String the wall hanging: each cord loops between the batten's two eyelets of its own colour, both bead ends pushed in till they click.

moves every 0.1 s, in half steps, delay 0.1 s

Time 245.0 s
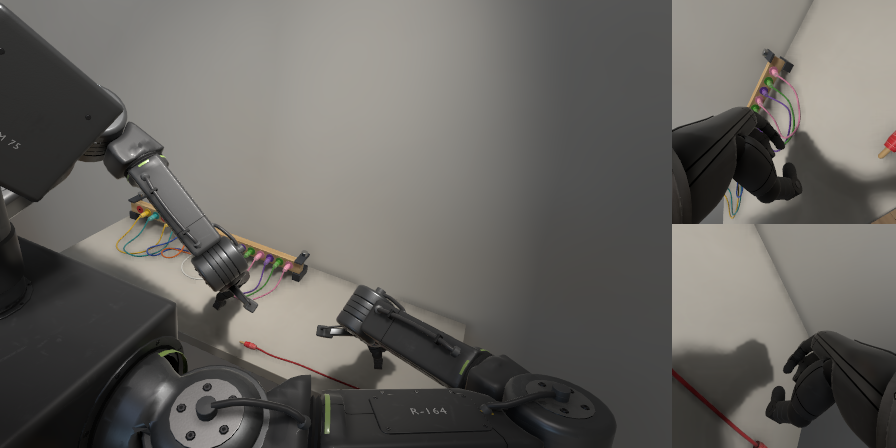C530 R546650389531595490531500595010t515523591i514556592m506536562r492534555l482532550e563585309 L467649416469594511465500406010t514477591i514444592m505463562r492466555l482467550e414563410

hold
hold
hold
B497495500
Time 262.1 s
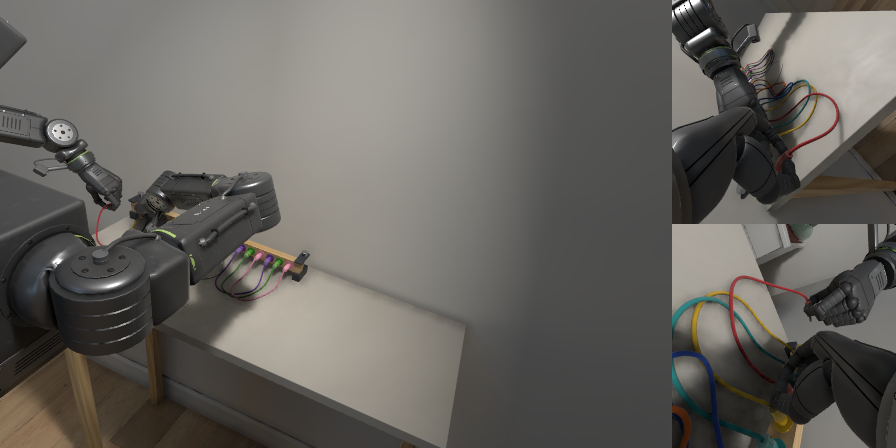C530 R409654486515587546407497537000t515532591i516542592m506536560r492534553l483533548e477590413 L379649488508597521406500534003t515473591i516454592m506462555r492465549l482465544e305583441

Rr500500498l500500498
R510500511m500500497r500500498l500500498
Rr500500498
R510500509i504485488
R507500502t501512493i502491493m500500501r499500500
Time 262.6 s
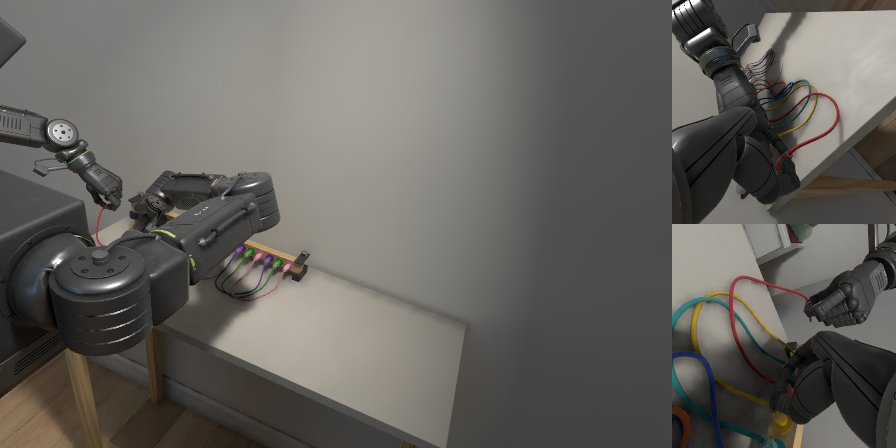C530 R409654486515587546407497537000t515531591i516542592m506536556r492533550l482533545e477590413 L379649488508597521406500534003t515473591i516454592m506462555r492465549l482465544e305583441

R504500494t500501498i500504498m500500504r500500503l500500503
R502500493t499493500i498512500
R502498493500498500500t499491501i498513501m499500505r500500503
R499494490t499489501i498513501m500500502
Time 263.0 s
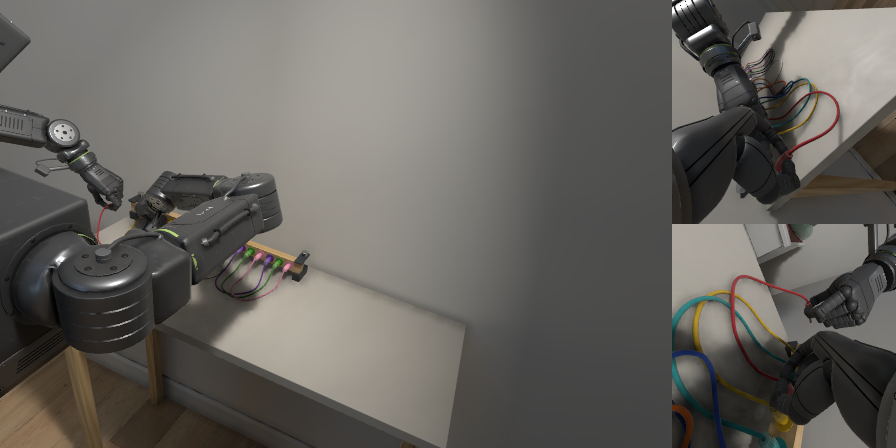C530 R409655486516587546407497537000t515530589i516548590m506536559r492533553l482533547e478590413 L380650489508597521406500534003t515473591i516454592m506462555r492465549l482465544e305583442

R498486488t499491501i499510501m500500502r500500502l500500501
R497478484t499494500i499505500m500500501l500500501
R497468480t500499500i500499500l500500501e511478496 L503498497499500498500
R512460473t500502500i500497500l500500501e522468490 L522502496499500492500
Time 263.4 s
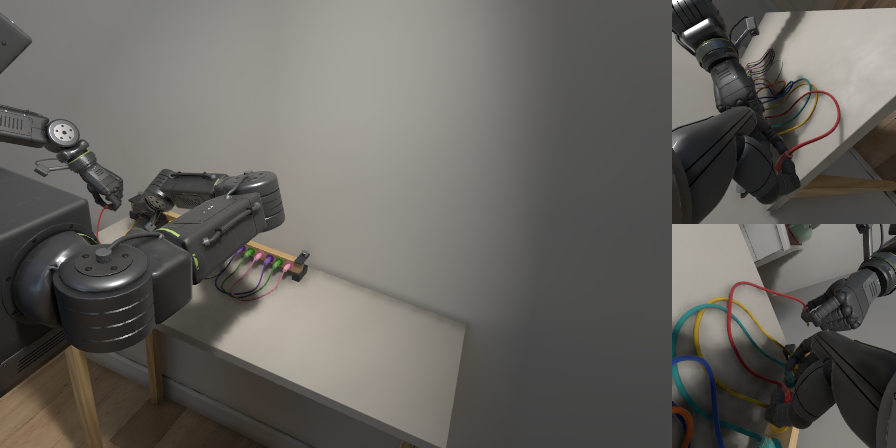C530 R409652485515587546407497537015t514520590i514559592m505536562r492533555l482533549e479589413 L380649489508597521406500534003t515473591i516454592m506462555r492465549l482465544e305583441

R525456463t500503500i500497500r500500501 L541508496499502485500
R536460453i500498500 L554514502500502481500
R540468445 L552518509501502478500
R534478447 L545518512500502481500
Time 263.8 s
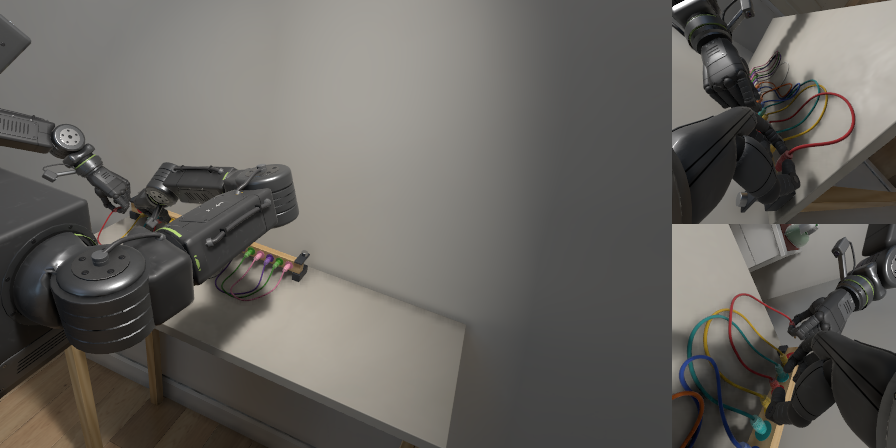C530 R413646479515587547407497537011t514523590i514556592m505536562r492533556l482533549e484584410 L386651489516597520407508535002t515473591i516454592m506462555r492465549l482465544e307585443

R527484456 L533516510501502485500t499496499m500500501l500501501
R517492471 L521510505500502489500
hold
hold
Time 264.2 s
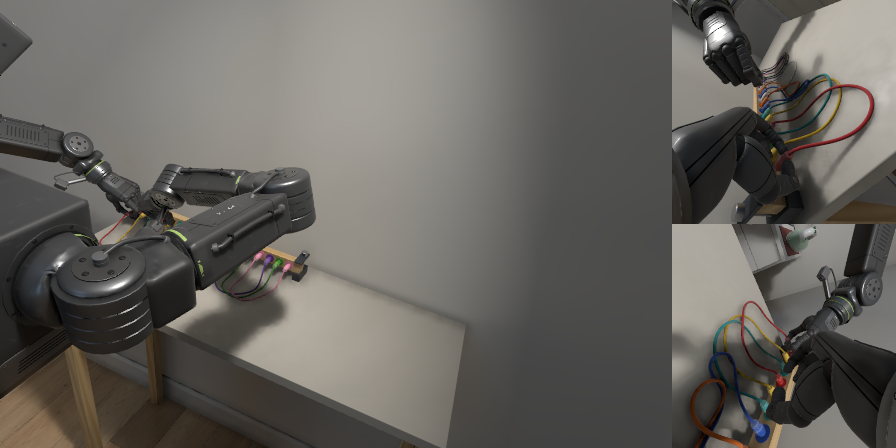C530 R417643472515587547407496537010t514523590i514556592m505536562r492533556l482533549e492582406 L392654491524595520408516536003t514473591i516454592m506463555r492465549l482466545e310589445

hold
hold
L499498498499498503500
L498498501499496503500
L499498503
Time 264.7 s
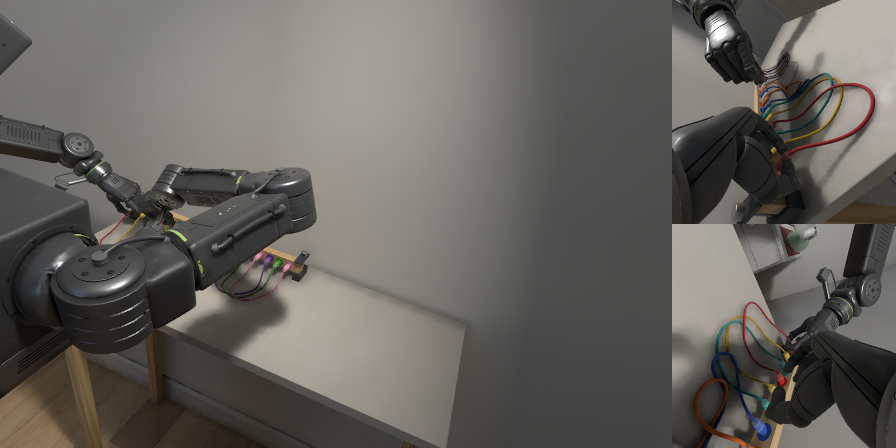C530 R417643472515587546407497537010t514523590i514556592m505536562r492533556l482533549e492582405 L392654491524595520408516535003t514473591i516454592m506463555r492465549l482466545e310590445

L502498506
L504498505
L504498505
L503498503
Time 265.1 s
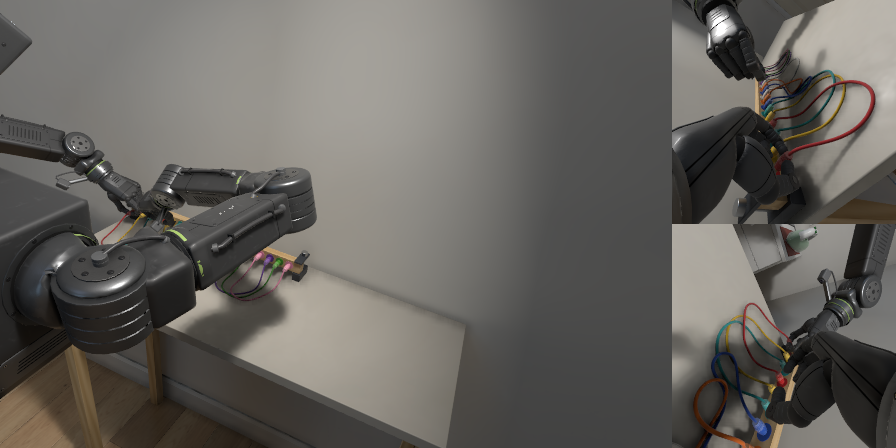C530 R417643472515587546407497537010t514523590i514556592m505536562r492533556l482533549e492582405 L392654492523595520407516534003t514473591i516454592m506463555r492465549l482466545e311590446

hold
hold
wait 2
Lt502496498
Lt501494498i501506497
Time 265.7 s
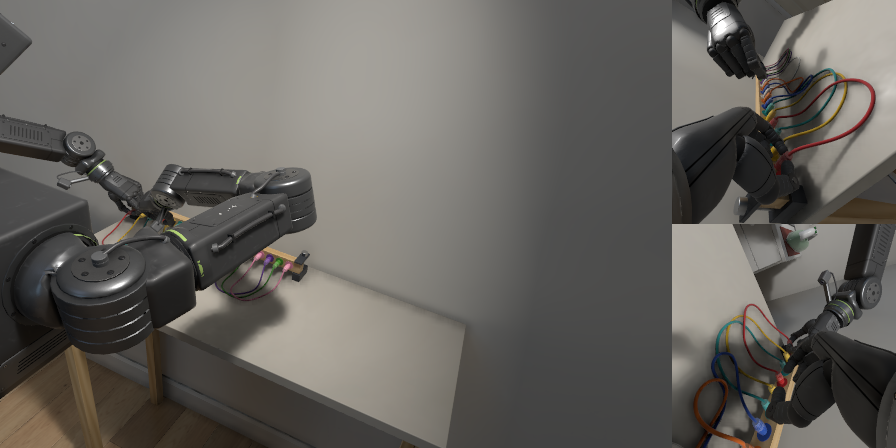C530 R417643472515587546407497537010t514523590i514556592m505536562r492533556l482533549e492582405 L392654493523595520407516534003t513473591i516454592m506463555r492465549l482466545e311590446

L503500501t502491497i502509495
L503500503500502500500t502489496i502510494m500500499r500499499l500499499
L504500505i502511493m500500498
L504500505500504500500r500499498
